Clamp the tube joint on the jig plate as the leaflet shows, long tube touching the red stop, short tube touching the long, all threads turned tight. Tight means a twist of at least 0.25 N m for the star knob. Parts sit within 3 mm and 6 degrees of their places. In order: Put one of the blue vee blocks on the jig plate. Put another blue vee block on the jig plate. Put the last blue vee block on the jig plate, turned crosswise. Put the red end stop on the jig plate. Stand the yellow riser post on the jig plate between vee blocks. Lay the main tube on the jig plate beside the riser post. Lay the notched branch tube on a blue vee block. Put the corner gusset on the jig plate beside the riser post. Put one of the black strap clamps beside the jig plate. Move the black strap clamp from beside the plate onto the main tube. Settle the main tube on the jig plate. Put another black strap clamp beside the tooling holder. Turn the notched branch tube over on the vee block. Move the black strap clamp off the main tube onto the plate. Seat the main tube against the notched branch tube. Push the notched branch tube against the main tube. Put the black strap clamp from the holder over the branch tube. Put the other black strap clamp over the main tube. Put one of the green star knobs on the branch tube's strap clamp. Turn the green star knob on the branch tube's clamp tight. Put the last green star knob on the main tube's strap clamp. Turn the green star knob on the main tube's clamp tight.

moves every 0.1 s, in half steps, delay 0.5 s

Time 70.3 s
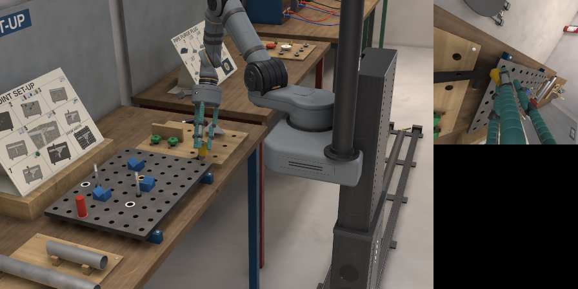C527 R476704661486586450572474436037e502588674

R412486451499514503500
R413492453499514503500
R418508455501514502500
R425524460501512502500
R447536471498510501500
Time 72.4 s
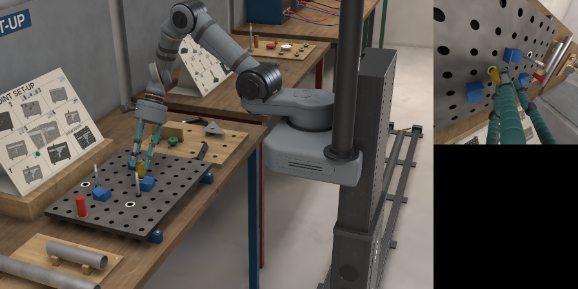C527 R430709634473585454555474421037e477596652

R502508499
R500508500
R500508500500500500518
hold
hold
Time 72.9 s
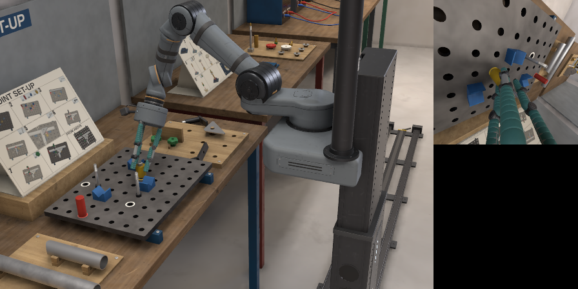C527 R430710634473585455555475420037e476597651

hold
hold
hold
hold
hold
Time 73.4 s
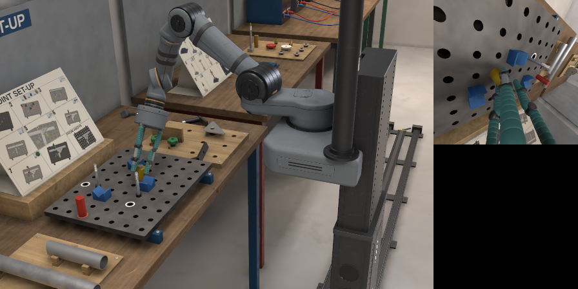C527 R430712634473585455555475420037e476598652

R500502500
hold
hold
hold
R504486507
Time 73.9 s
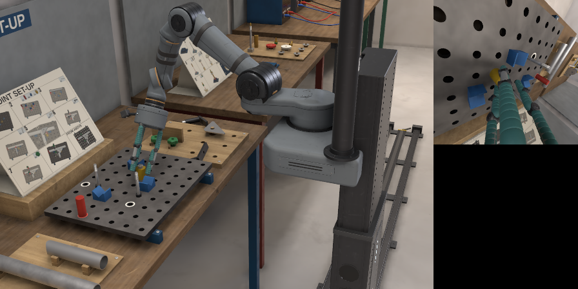C527 R430712634473585455555475420056e476598652

R509472513500498500500
R512452514502494504500
R510436506504486507500
R496436475510472515500
R482446444514458522510
R475456425516450526500
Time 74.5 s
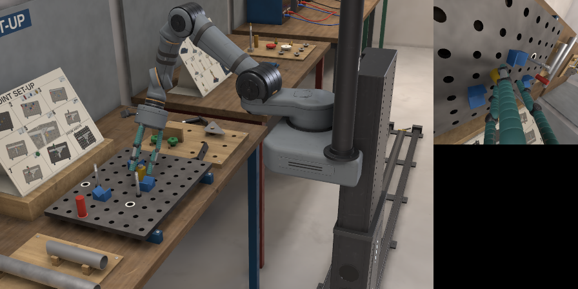C527 R430710635473585455555475420056e477596652

R475460425516450528512
R474470428516450528500
R475480430517450525500
R474490428517450525500
R474496428516452528500
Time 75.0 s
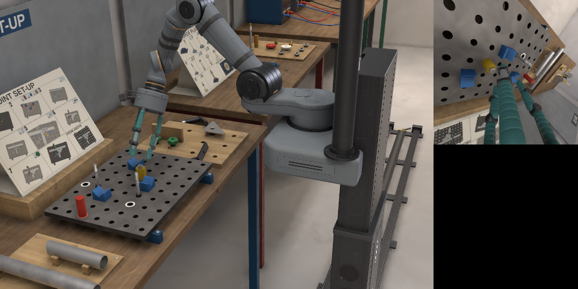C527 R430695629472585455575490435058e483586642

R476498427516452528500
R477498429516452528500
R475498430518452527500
R475500430517452525500
R474500428517450525500
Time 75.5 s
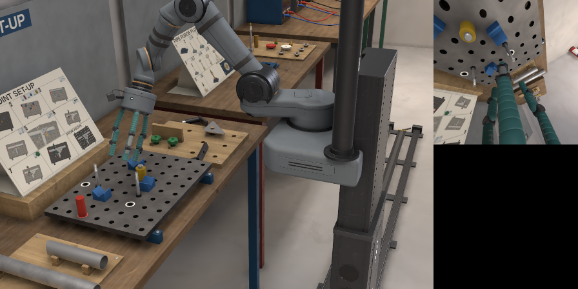C527 R423689609472586456595519477068e481582628

R475500430518452527500
R474500428518452527500
R476500427518452527500
R475502430518452527500
R475504430518450527500
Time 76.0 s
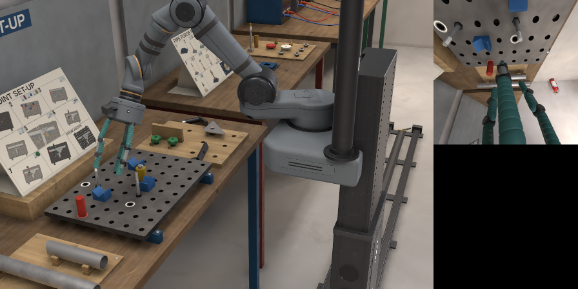C527 R417689590471586457587542525068e478583616

R475504430517452525500
R474504428517452525500
R474504428520452526500
R475506430520452526500
R477508429517452525500
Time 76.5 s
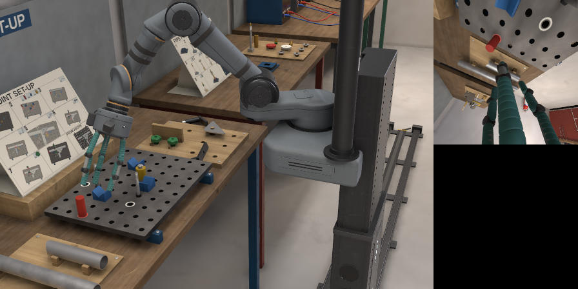C527 R410690570470586458554552567068e475586603

R475514430517452525500
R474526428520452526500
R473538426520452526500
R474546428519452524500
R476548431517454525500
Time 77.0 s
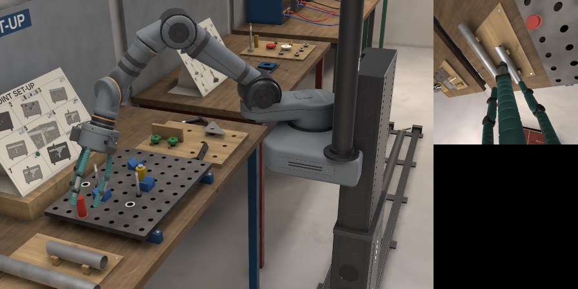C527 R404692551469586459505544590068e472592591

R477550442513464520500
R479548455509476513500
R483538471504488507500
R485526485
R492512497
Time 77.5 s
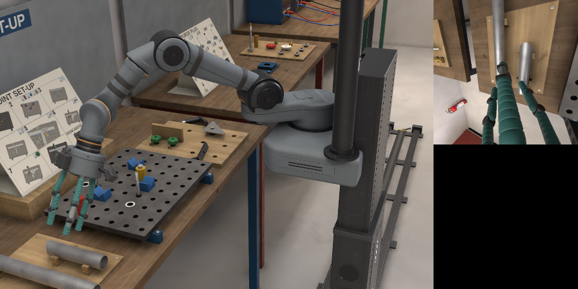C527 R398701532468586460456524587068e466605578

hold
hold
R500500500
hold
hold
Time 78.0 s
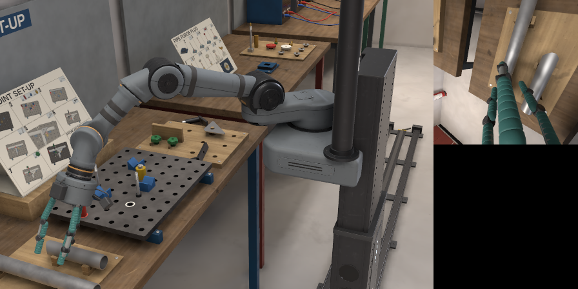C527 R393711523468586460441514579068e463616573

R496512493
R491526487
R487538480
R484542477
R485538479500498500500
R485530485
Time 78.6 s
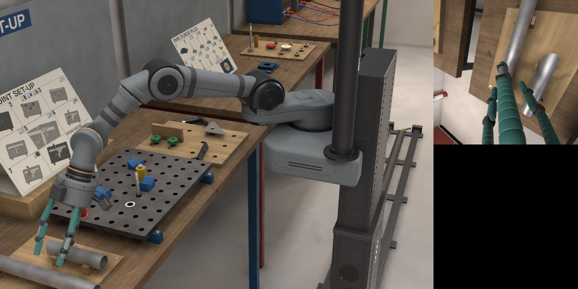C527 R393711523467586460441515580068e463617573

R490522489
R494516492
R495508496
hold
hold
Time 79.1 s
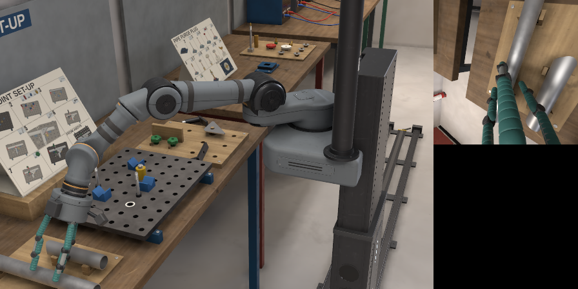C527 R390721518468586460441515579068e461631569

R500500500500502500477
R500500500
hold
hold
hold
